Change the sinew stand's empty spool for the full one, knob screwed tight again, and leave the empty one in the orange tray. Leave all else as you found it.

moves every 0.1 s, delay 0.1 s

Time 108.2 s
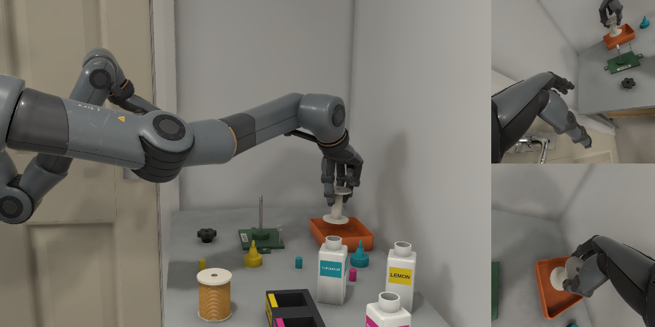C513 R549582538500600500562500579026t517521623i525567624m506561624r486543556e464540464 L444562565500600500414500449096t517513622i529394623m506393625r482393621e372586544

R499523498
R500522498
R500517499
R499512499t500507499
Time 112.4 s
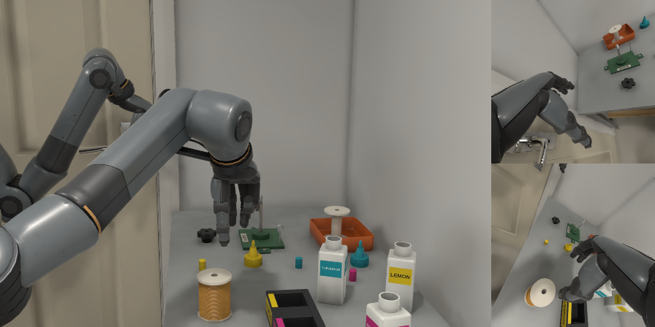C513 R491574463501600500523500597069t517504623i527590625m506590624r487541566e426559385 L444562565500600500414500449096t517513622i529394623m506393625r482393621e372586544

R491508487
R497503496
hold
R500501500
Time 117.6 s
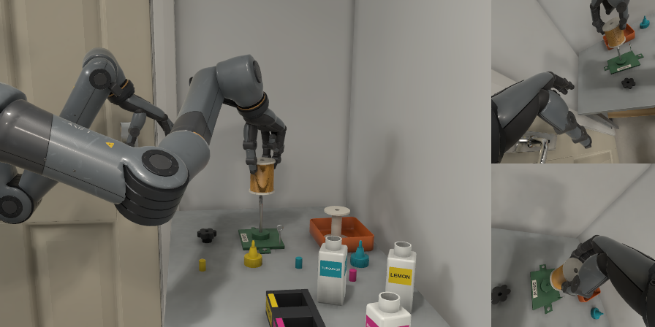C513 R507564539500600500557500582043t517516624i526576625m506577625r486543556e464549440 L444562565500600500414500449096t517513622i529394623m506393625r482393621e372586544

R498503500
R498504500
R499505500
R500506500
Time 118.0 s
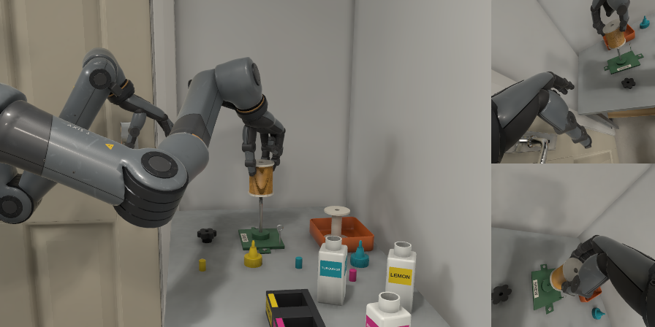C513 R507565539500600500557500582043t517516624i526576625m506577625r486543556e464550440 L444562565500600500414500449096t517513622i529394623m506393625r482393621e372586544

R500508500
R500515500
R499522500
R499527499
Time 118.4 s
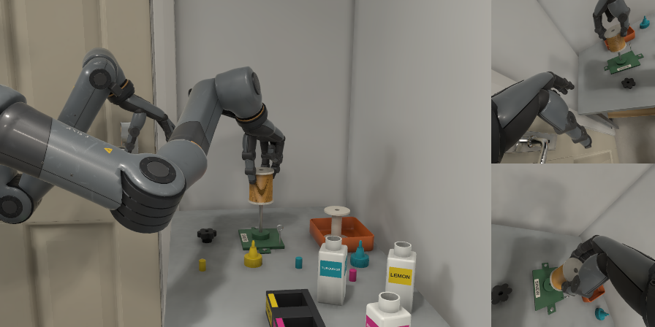C513 R507571539500600500557500582043t517516624i526576625m506577625r486543556e463552439 L444562565500600500414500449096t517513622i529394623m506393625r482393621e372586544

R500527499
R500527500
R500525500
R499520500
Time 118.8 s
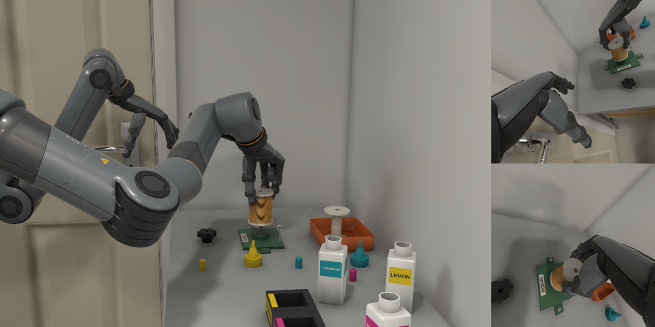C513 R507583539500600500557500582043t517516624i526576625m506577625r486543556e461556438 L444562565500600500414500449096t517513622i529394623m506393625r482393621e372586544

R499514500
R500507500
hold
R500502500
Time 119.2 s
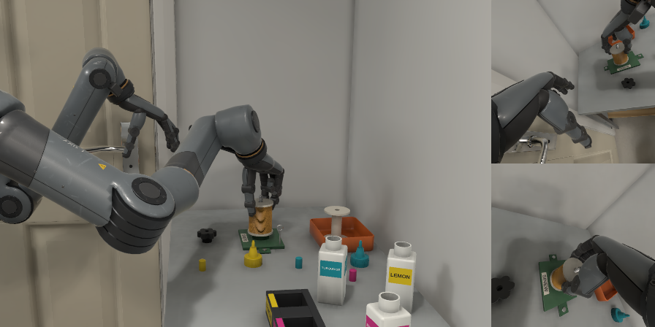C513 R507588539500600500557500582043t517516624i526575625m506576625r486543556e459559438 L444562565500600500414500449096t517513622i529394623m506393625r482393621e372586544

hold
Rt501510499i500495500m500495499
Rt500503500i500498500m500498500
Rt500499500i500501500m500501500
Rt500499500i500501500
Rt500499500i500502500m500502500
Rt500498500i500503500m500503500
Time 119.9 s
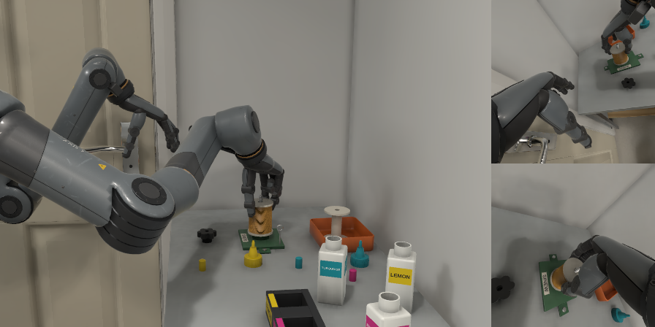C513 R507588539500600500557500582046t517514624i526576625m506578625r486543556e459559438 L444562565500600500414500449096t517513622i529394623m506393625r482393621e372586544

Rt500495500i501507500m500506500r500499502
Rt500491500i501509500m500509500r500499505
Rt500494500m500507500r500497506
Rr500498506
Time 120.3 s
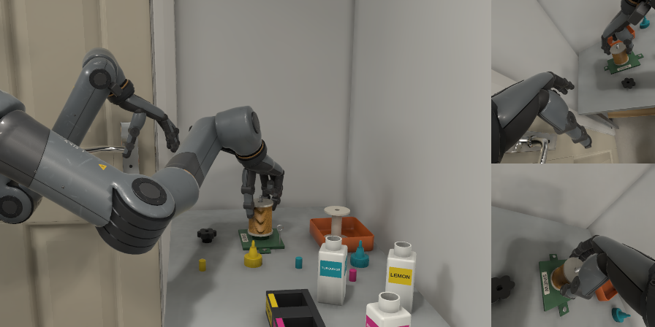C513 R507588539500600500557500582060t516508624i527584625m506585625r487541559e459559438 L444562565500600500414500449096t517513622i529394623m506393625r482393621e372586544

Ri500502500r500499506
hold
R500497500t500503500i500497500m500497500
R500484500t500508500i499491500m500495500
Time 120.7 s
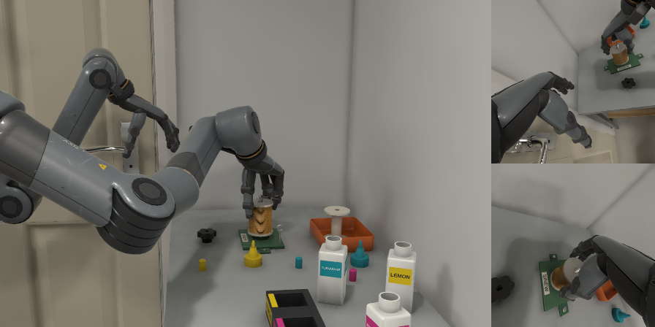C513 R507588539500600500557500582064t516506624i527587625m506587625r487540566e459559438 L444562565500600500414500449096t517513622i529394623m506393625r482393621e372586544

R497470500t500510500i499491500m500495500r500500501
R485466499500504500500t500504500i500495500m500495500
R470470499500508500500t500503500i500497500m500495500
R458488498500511500500t500499500i500499500m500499500
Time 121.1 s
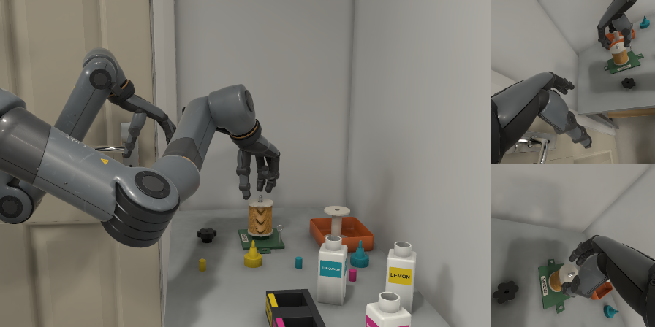C513 R502576539500600500561500580049t516514624i526578625m506581625r487540567e461556438 L444562565500600500414500449096t517513622i529394623m506393625r482393621e372586544

R453507498499512500500t501504499i500496499m500498499r500500499
R456525498499512500500t500501500i500499500m500498500r500501500
R464534498500511500500t500502500i500498500
R474534499500509501500t500506500i500498500m500496500r500500498
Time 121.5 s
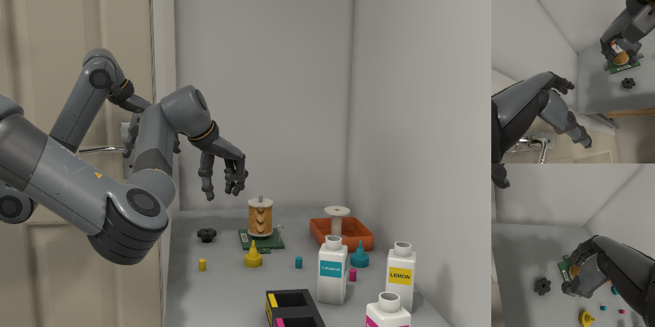C513 R484581538501600500574500568044t517516623i526576625m506578624r487540566e457562437 L444562565500600500414500449096t517513622i529394623m506393625r482393621e372586544

R482527500500507501500t500501500i500501500m500499500r500499500
R491515500t500499500
Rt500497500r500500501
R500501499
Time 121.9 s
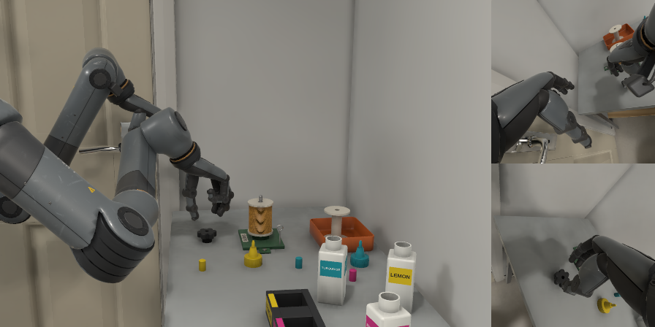C513 R477590538500600500579500561042t517518623i526576625m506577625r487540566e451569436 L444562565500600500414500449096t517513622i529394623m506393625r482393621e372586544

hold
R500501500
R500509501
R501518501500499500500e499502496
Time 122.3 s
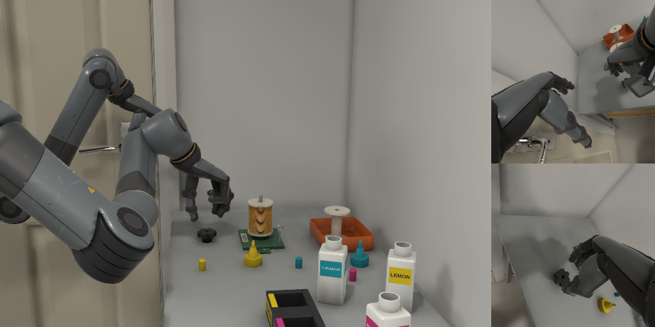C513 R478591538500600500579500562043t517517623i526577625m506577625r487540566e451569436 L444562565500600500414500449096t517513622i529394623m506393625r482393621e372586544

R501521500
R501519500500499500500
R499515500
R499511500
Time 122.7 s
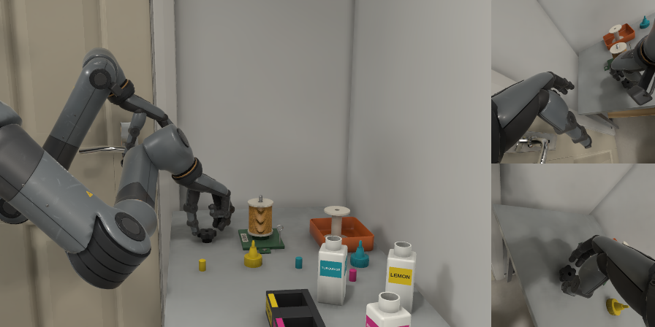C513 R478600538500600500578500563043t517517623i526577625m506577625r487540567e450570434 L444562565500600500414500449096t517513622i529394623m506393625r482393621e372586544

R500506500
hold
R500500500
Rt500503500i500497500m500497500
Rt500505500i500495500m500495500
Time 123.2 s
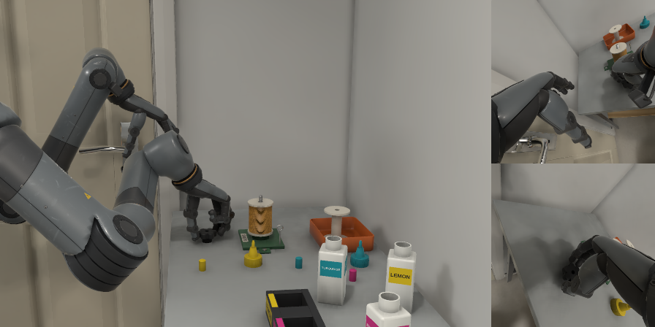C513 R478602538500600500578500563043t517517623i526577625m506577625r487540567e449571434 L444562565500600500414500449096t517513622i529394623m506393625r482393621e372586544

Rt500505500
Rt500505500i500495500m500495500
Rt500504500i500495500m500495500
Rt500500499i500499500m500499500
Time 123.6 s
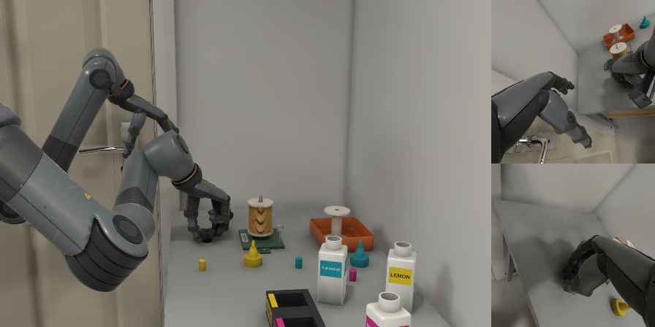C513 R478602538500600500578500563035t517521624i526572625m506572625r487540567e449571434 L444562565500600500414500449096t517513622i529394623m506393625r482393621e372586544

Rt500505499i500498499m500498499r500500499
Rt501511498i500497499m500497498r500500497
Rt501514498i500495499m500495498
Rr500500497
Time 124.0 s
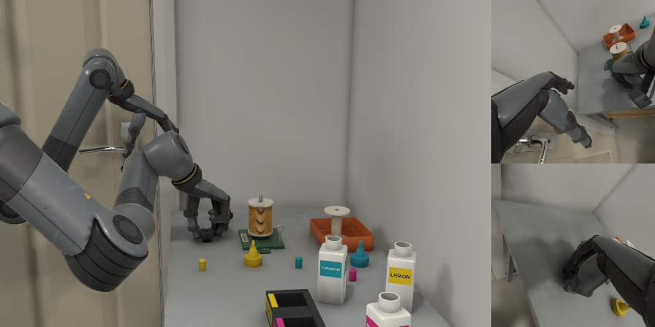C513 R478602538500600500578500563033t517521623i526571624m506571624r487540566e449571434 L444562565500600500414500449096t517513622i529394623m506393625r482393621e372586544

Ri499493499m500494499r500500497
Rr500500497
Rm500493498r500500497
R500498500r500500497
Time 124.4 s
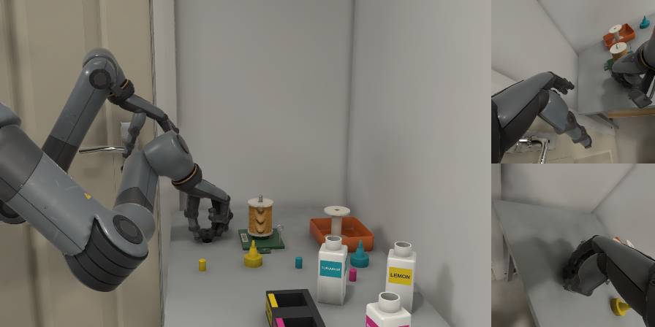C513 R478602538500600500578500563032t517522623i526571625m506571625r487540562e449571434 L444562565500600500414500449096t517513622i529394623m506393625r482393621e372586544

R500487500t500508499i500495499m500496499
R500473500r500501498
R500459500500501500500r500501498
R501450500t501509498
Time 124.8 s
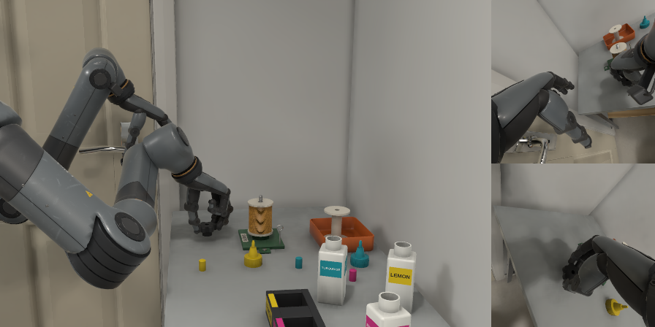C513 R478596538500600500578500563032t517522624i526571625m506571625r487540559e450570434 L444562565500600500414500449096t517513622i529394623m506393625r482393621e372586544

R507447501499501500500e516481513
R517451501499502500500t501511498m500495499r500501499
R533466501i500495499m500495498
R546483502500501500500r500502499
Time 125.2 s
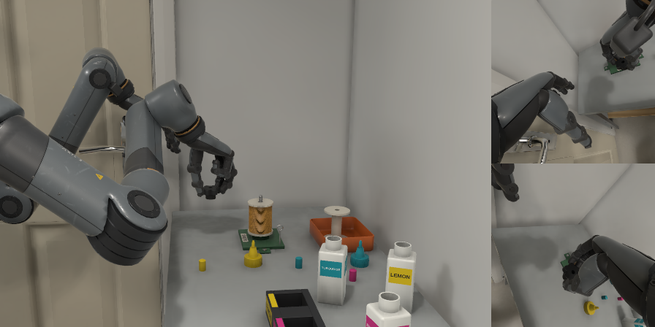C513 R481575538500600500579500561032t517522623i526571625m506571625r487541557e457562440 L444562565500600500414500449096t517513622i529394623m506393625r482393621e372586544

R549495502
R545500501500501500500t501512498i500494499m500494499
R535501501500502499500t501513497
R524501501m500494498
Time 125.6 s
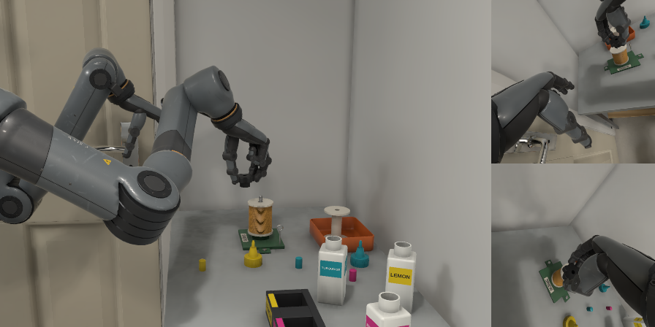C513 R501570539499600499580501560032t517522624i526571625m506571624r486543556e461557443 L444562565500600500414500449096t517513622i529394623m506393625r482393621e372586544

R512503500
R503504500i500493499
hold
hold
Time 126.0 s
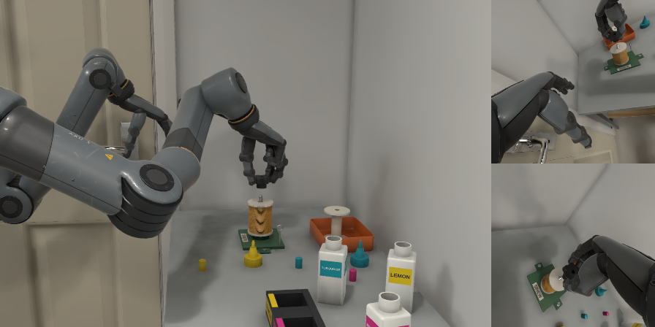C513 R508571539500600499581500559032t517523623i526571625m506571624r486543556e461555444 L444562565500600500414500449096t517513622i529394623m506393625r482393621e372586544

Rt501508499i500495499m500496499
R500501500
hold
R500504500
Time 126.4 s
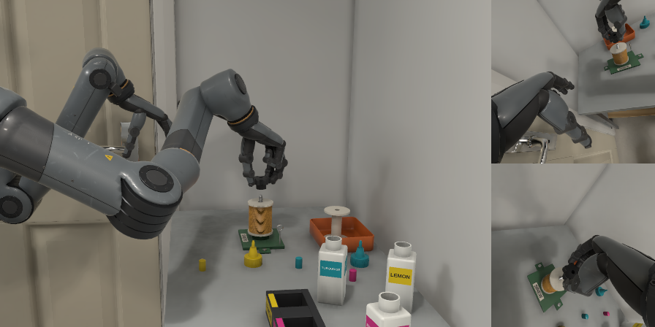C513 R507572539500600500581500559032t517522624i526571625m506571624r486543556e461556444 L444562565500600500414500449096t517513622i529394623m506393625r482393621e372586544

R499506500
R499507500
R499506501
R500505500
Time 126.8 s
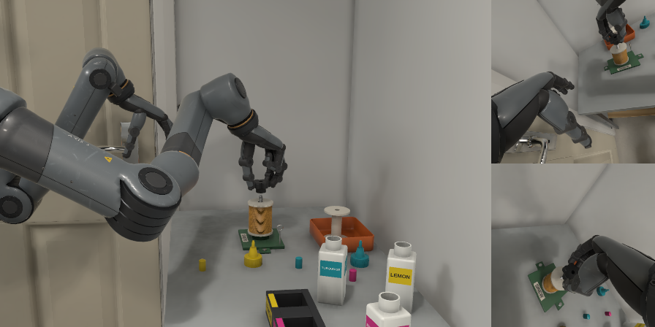C513 R507574539500600499581500559032t517522624i526571625m506571624r486543556e461556444 L444562565500600500414500449096t517513622i529394623m506393625r482393621e372586544

R500504500
R500504500
R500505500
R500505500
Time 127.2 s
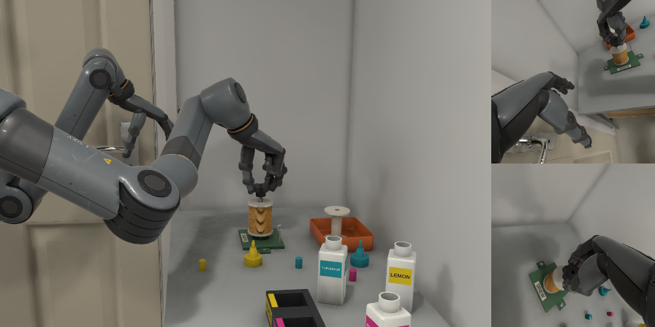C513 R507576539500600500581500559032t517522624i526571625m506571624r486543556e460557443 L444562565500600500414500449096t517513622i529394623m506393625r482393621e372586544

R500505500500502500500
R500503500500514500500
R499501500500528500500
R500501500500534500500t501511498e497501522
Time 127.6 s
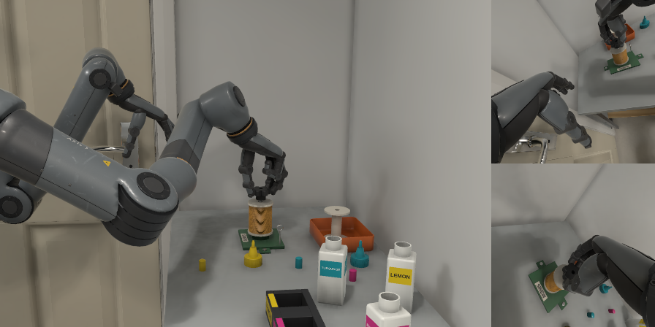C513 R507578539500600500586500552032t517522624i526571625m506571624r486543556e459558445 L444562565500600500414500449096t517513622i529394623m506393625r482393621e372586544

R500501500500533500500t501512498i500494499m500494499
R499501500500521500500t502513497m500494498
hold
Ri500493498m500493498
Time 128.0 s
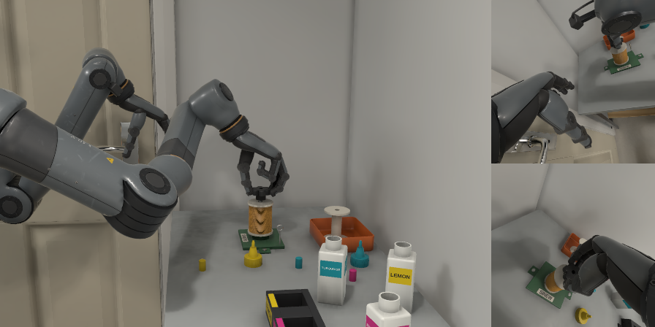C513 R507578539500600500599500512032t516522624i526571625m506571625r486543556e458559453 L444562565500600500414500449096t517513622i529394623m506393625r482393621e372586544

hold
Rt501509499i500495499m500495499
Rt500503500i500498500m500498500
Rt500499500i500501500m500501500
Rt500499500i500501500m500501500
Rt500498500i500502500m500502500
Rt500498500i500502500m500502500
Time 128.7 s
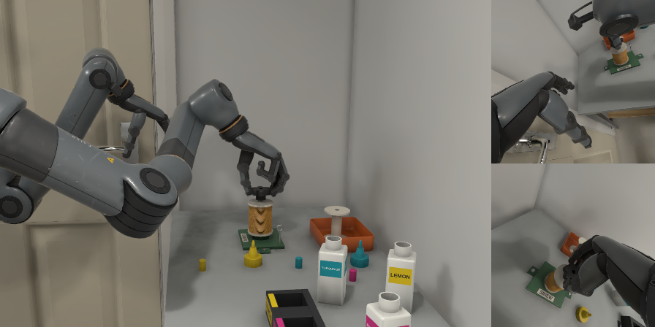C513 R507578539500600500599500511035t516521624i526573625m506573625r486543556e458559453 L444562565500600500414500449096t517513622i529394623m506393625r482393621e372586544

Rt500494500i501506500m500506500r500499502
Rt500491500i501509500m500510500r500498506
Rt501492500m500508500r500497506
Rm500504500r500498507
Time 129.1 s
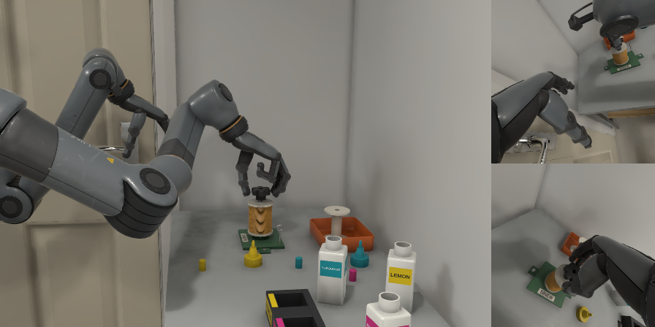C513 R507578539500600500599500511049t516515624i527580625m506580625r487542560e458559453 L444562565500600500414500449096t517513622i529394623m506393625r482393621e372586544

Rr500499505
Rr500500504
R501500500t500498500i500501500m500501500
R507500501t500492500i501507500m500507500
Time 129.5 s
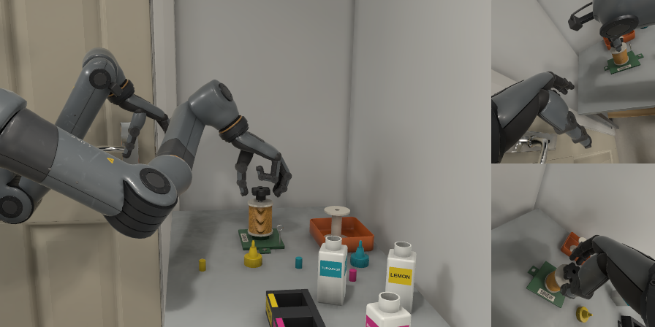C513 R507578539500600500599500511054t517511624i527582625m506583625r487540566e458559453 L444562565500600500414500449096t517513622i529394623m506393625r482393621e372586544

R513499502
R513499501m500506500
R511499502
R510500509i500501500
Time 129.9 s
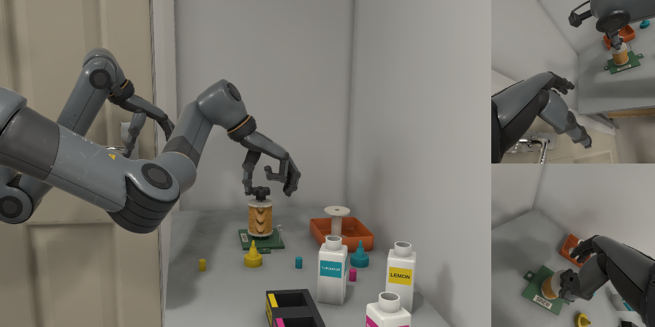C513 R512578540500600500599500511069t517503623i527589625m506589625r487540566e459557455 L444562565500600500414500449096t517513622i529394623m506393625r482393621e372586544

R512500518
R519500516t501505501
R525501507t501507501
R524501491t500508501
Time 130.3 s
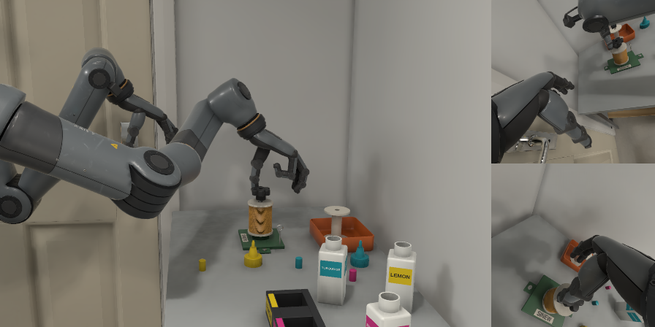C513 R518578546500600500599500511075t518498623i527590625m506590625r487540566e459554461 L444562565500600500414500449096t517513622i529394623m506393625r482393621e372586544

R517501478t498509501
R503500472t497506500
R489501473t495501499e501510473
R478501485499500500500t495496499e499510480
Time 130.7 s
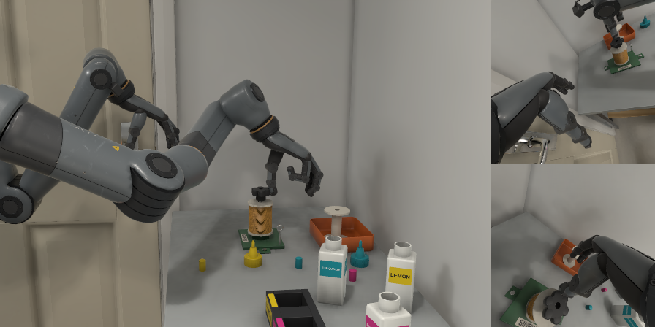C513 R523578538500600501599500511060t519513624i527590625m506590625r487540566e460554457 L444562565500600500414500449096t517513622i529394623m506393625r482393621e372586544

R472501500t496492499
R476501516t498489500
R485500528t503488500 L499500502
R500500531t505492500
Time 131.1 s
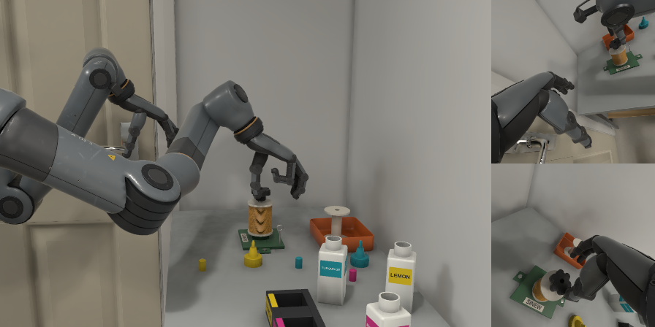C513 R514578537500600500599500510069t508504623i527590625m506590625r487540566e459557452 L444562564500600500414500450096t517513622i529394623m506393625r482393621e373586544

R514500526t508500501 L499501503
R524501510t508504501
R527501494t506505501
R519500479t504507501 L502500497
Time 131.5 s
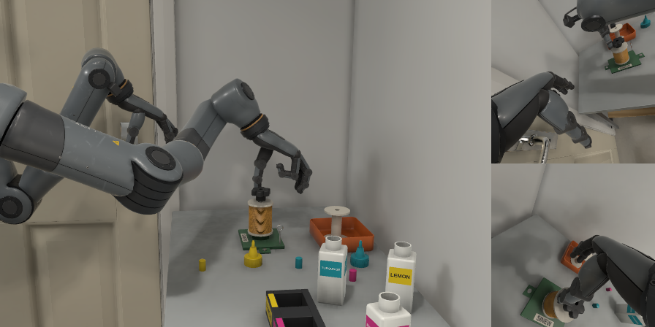C513 R520578546499600499599501511076t518497623i527590625m506590625r487540566e460553462 L443562566500600500414500449096t517513622i529394623m506393625r482393621e372586544

R508500471t500507501
R493501472t497504500 L501499498
R480502479t495497499e498512475
R472502495500499500500t493490499e497509487
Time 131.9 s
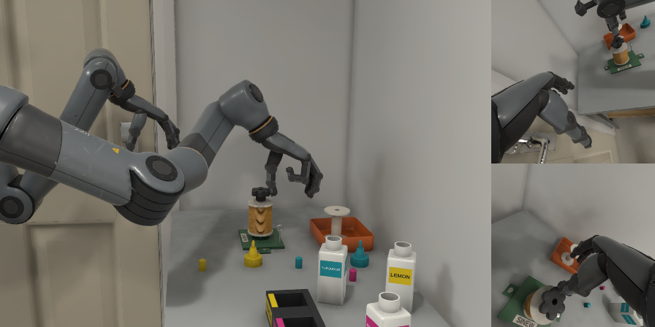C513 R522578536500600500600500510057t523516624i527590625m506590625r487540566e461554455 L444562565500600500414500449096t517513622i529394623m506393625r482393621e372586544

R471502511t494485499 L497499500
R480501526t497483499
R492500535500499500500t503486499 L497501505
R509500530t507495500
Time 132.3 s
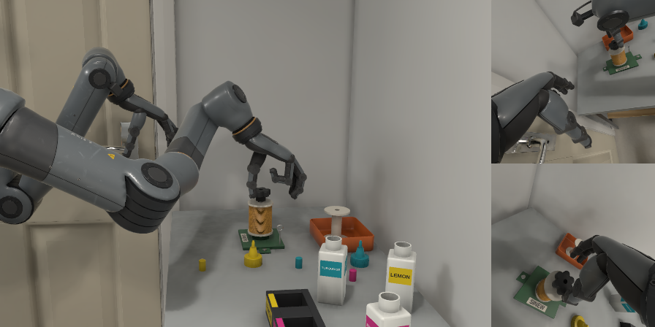C513 R514579539500600500599500510074t509499622i527590625m506590625r487540566e459557454 L444562564500600500414500450096t517513622i529394623m506393625r482393621e373586544

R522500516t508500501
R526501497t505503501 L502500499
R522500481t503505501 L502499497
R510500472t499507501 L501499497
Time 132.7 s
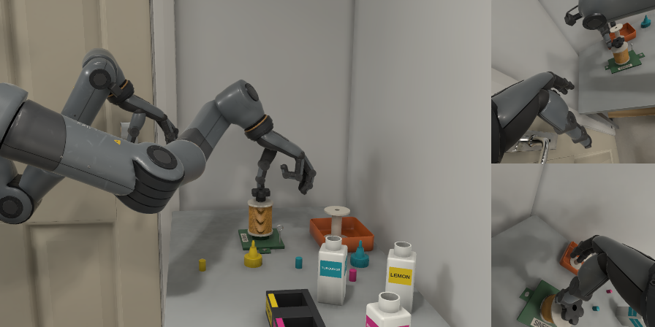C513 R521579546499600500599501511077t523497623i527590625m506590625r487540566e460552462 L444562566500600500414500449096t517513622i529394623m506393625r482393621e372586544

R498501468t495505500 L500499497
R484503474t490498500
R473503486499499500500t491489499e497511482 L500499497
R471503506t491485499
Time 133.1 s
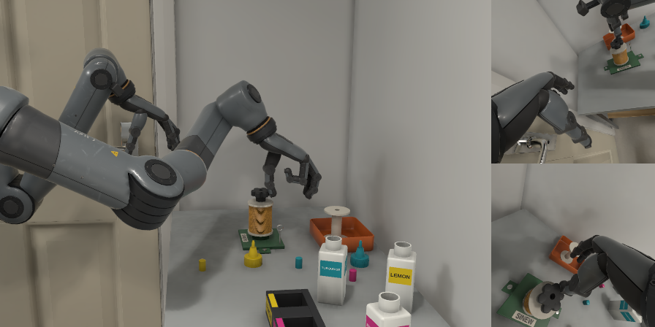C513 R521578535500600500600500509058t520515624i527590625m506590625r487540566e460555453 L445562564500600500414500449096t517513622i529394623m506393625r482393621e372586544

R476502524t494485499 L497500503
R490501533500499500500t498488499 L497500505
R506500531t503495500 L498501504
R519500517t505500501
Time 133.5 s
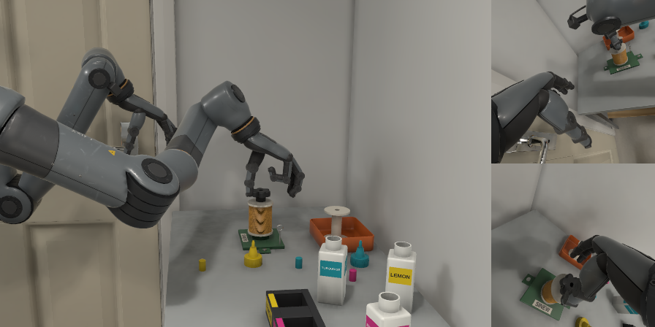C513 R514579543500600500599500511077t510496622i527590625m506590625r487540566e459556456 L443562565500600500414500449096t517513622i529394623m506393625r482393621e372586544

R526501501t505504501
R523501485t504506501 L502499498
R515500474t501509501
R501501469t496509500 L501500497
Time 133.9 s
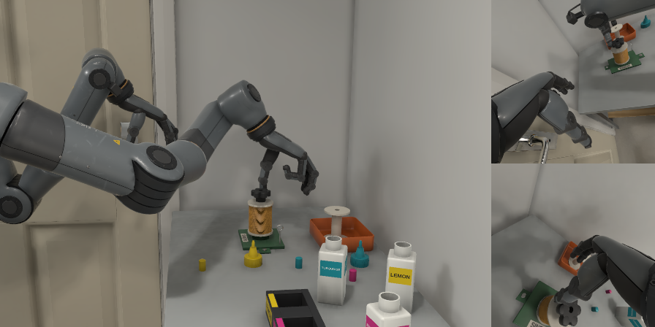C513 R522579544500600500599500510075t523498623i527590625m506590625r487540566e460552461 L443562566500600500414500449096t517513622i529394623m506393625r482393621e372586544

R487502471e500512471
R476503484t492494499e498511480 L500499497
R470502501t493488500
R475501520t496487500 L497499503
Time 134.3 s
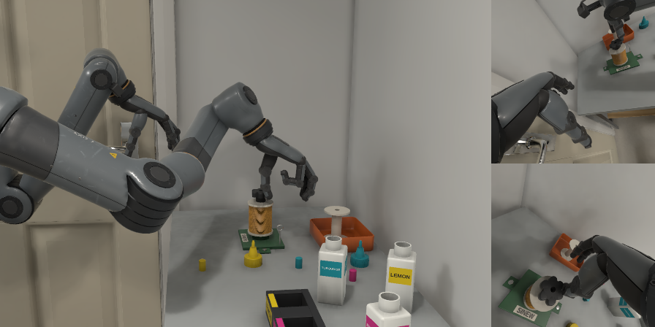C513 R518579534500600500600500509061t515512623i527590625m506590625r487540566e460556451 L445562564500600500414500449096t517513622i529394623m506393625r482393621e372586544

R486501531t500488500
R502500531t505494500 L499501504
R516500522t507501501
R524501505t506505501
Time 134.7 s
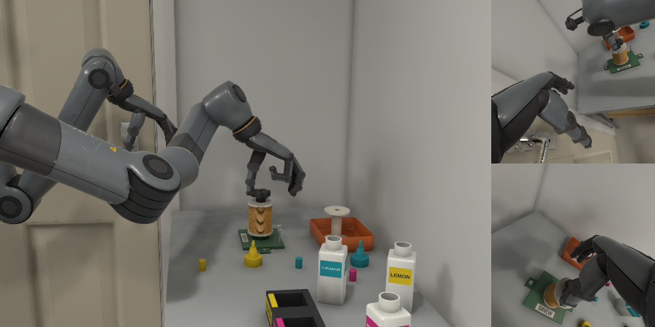C513 R515579545500600500599500511078t513495623i527590625m506590625r487540566e459555459 L443562565500600500414500449096t517513622i529394623m506393625r482393621e372586544

R525501489t505507501
R516500477t503508501 L501499498
R505501470t498508500 L501499497
R490502472t495503500e501511472
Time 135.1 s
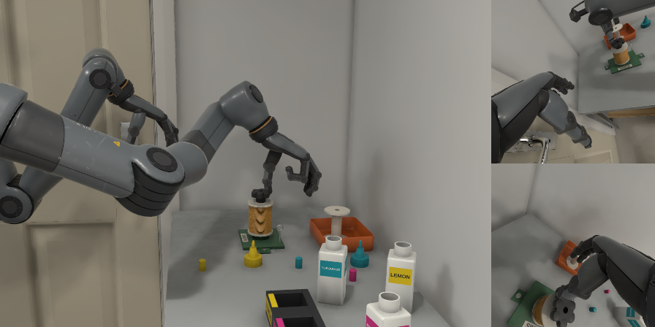C513 R523579542500600500599500510067t524506624i527590625m506590625r487540566e460552460 L444562566500600500414500449096t517513622i529394623m506393625r482393621e372586544

R478502481e498512476
R471502498t493490499e496510491
R472501515t496487499e496505506 L498500501
R483501528t499486499
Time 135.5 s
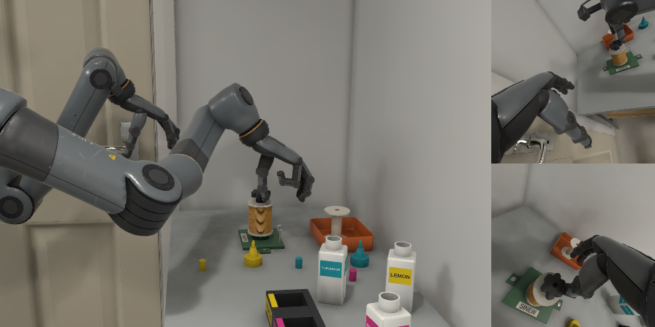C513 R517579535500600500600500510061t512512623i527590625m506590625r487540566e460556451 L444562564500600500414500450096t517513622i529394623m506393625r482393621e373586544

R496500533t504489500 L498501504
R506500525t507498501 L499501504
R507500518501499500500t512500502i500497500m500497500 L501501503
R497500518501495500500i500495500m500495500
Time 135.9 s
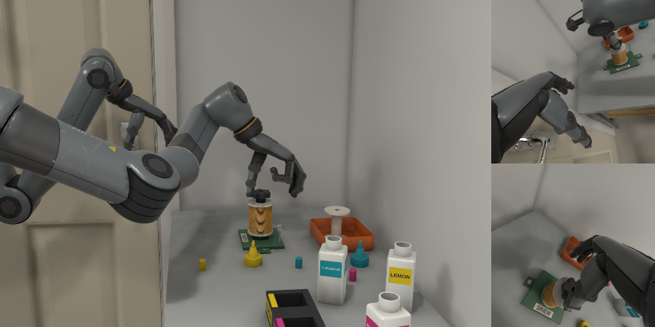C513 R515579544500600499599500512081t506492621i527590625m506590625r487540566e459555458 L443562564500600500414500449096t517513622i529394623m506393625r482393621e372586544

R485501515500490500500
R478500501500487500500t503507502i500499500m500499500 L501501500
R479499483501487500500t501516502i500495500m500495499r500500498 L500499497
R489498473501487500500t500506500i500499500m500499500r500500501 L500498496
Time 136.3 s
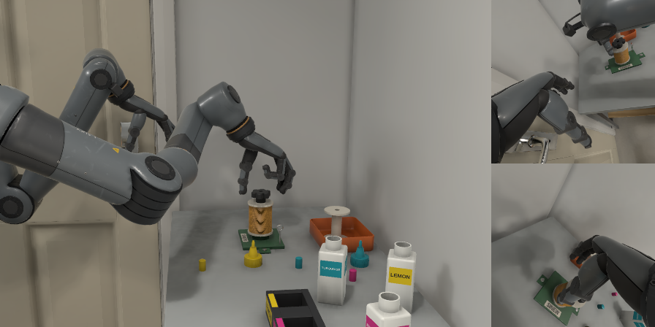C513 R509580548500600499596500527071t517498624i527585625m506586625r487540566e459556459 L444562566500600500414500449096t517513622i529394623m506393625r482393621e372586544

R498498474500487500500t500508499i500499500m500499500r500500501 L501499497
R502500485500492500500t500502500i500497500m500497500r500500501
Rt501515500i499491500m500491499r500500497
R499500501t500502500i500501500m500501500r500499500 L499500502
